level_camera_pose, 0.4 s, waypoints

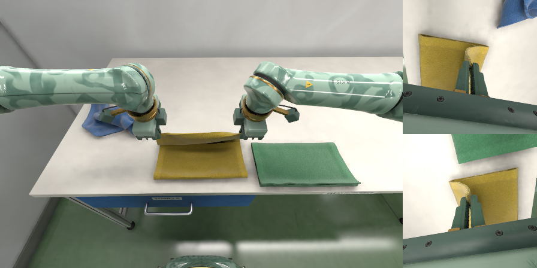R 129 406 319, -1 98 20, 1 20 -98, 6. L -136 406 319, 1 98 21, 0 -21 98, 5. Base. Head 0 52. Camera 1322, 0 79 62, 100 0 0
R532602330499598520501520402006 L466601330501598521500479598005 B500500500 E500500

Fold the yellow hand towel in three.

R532607323499597525501525403007 L466607324501596526500474596006 E499500
